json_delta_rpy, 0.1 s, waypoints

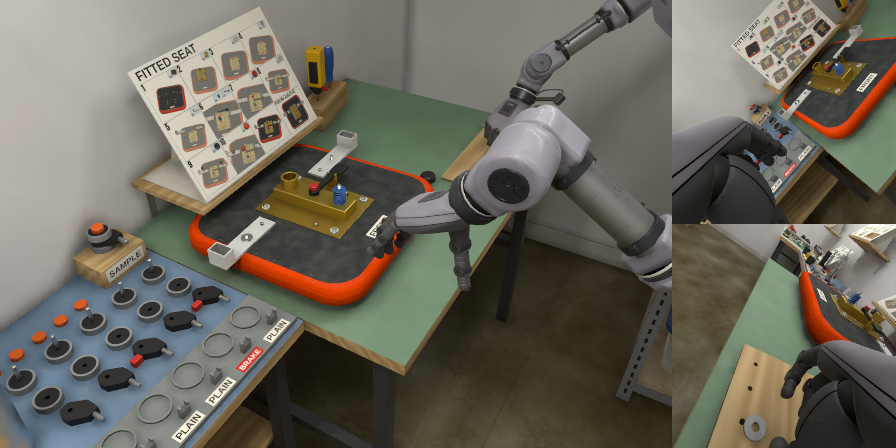R 208 -402 37, 2 3 -100, 73 69 3, 22, tips 15 21 108, 23 72 110, 5 43 74, -11 40 66, -27 38 59. L 475 324 325, 6 6 -100, -74 67 0, 96, tips 15 12 123, 26 -105 124, 5 -106 125, -16 -106 122, -40 -102 103. Base. Camera 559 961 893, 5 -78 -62, -100 -4 -3

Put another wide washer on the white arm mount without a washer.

{"right": {"position": {"x": -2.4, "y": 3.1, "z": -13.7}, "rotation": {"roll": 0.0, "pitch": -0.2, "yaw": -0.5}, "grip": 0.22, "thumb": {"thumb_x": 0.1, "thumb_y": -0.1, "thumb_z": 0.0}, "index": {"index_x": 0.1, "index_y": -0.5, "index_z": -0.2}, "middle": {"middle_x": 0.0, "middle_y": 0.1, "middle_z": -0.4}, "ring": {"ring_x": -0.2, "ring_y": 0.1, "ring_z": -1.4}, "little": {"little_x": 0.0, "little_y": 0.0, "little_z": 0.1}}, "left": {"position": {"x": 0.5, "y": 0.9, "z": 0.5}, "rotation": {"roll": -0.3, "pitch": 0.1, "yaw": -0.2}, "thumb": {"thumb_x": -0.1, "thumb_y": -0.1, "thumb_z": 0.0}, "index": {"index_x": 0.0, "index_y": 0.1, "index_z": 0.0}, "middle": {"middle_x": 0.0, "middle_y": 0.1, "middle_z": 0.0}, "little": {"little_x": 0.0, "little_y": 0.1, "little_z": 0.0}}, "base": {"forward": 0.3, "left": 0.2, "turn_left": 0.0}}
